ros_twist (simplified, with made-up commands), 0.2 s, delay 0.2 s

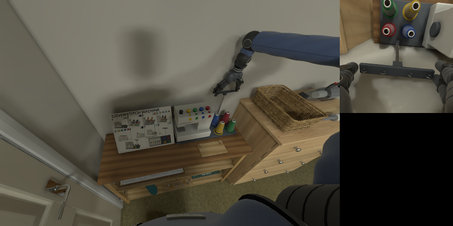R 807 -604 314, 14 0 -99, 0 100 0, 152, tips 0 -89 177, 15 87 178, -15 87 178. Base. Camera 136 -27 878, 68 -15 -71, -22 -98 0

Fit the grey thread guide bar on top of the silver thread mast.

twist: {linear: {x: -0.033, y: 0.002, z: 0.119}, angular: {x: 0.00, y: 0.00, z: 0.00}}
gripper: {position: 0.152}
thumb: {thumb_x: 0.000, thumb_y: -0.005, thumb_z: 0.000}
index: {index_x: 0.000, index_y: 0.010, index_z: 0.000}
middle: {middle_x: 0.000, middle_y: 0.010, middle_z: 0.000}
cmd_vel: {linear: {x: 0.000, y: 0.000}, angular: {z: 0.00}}
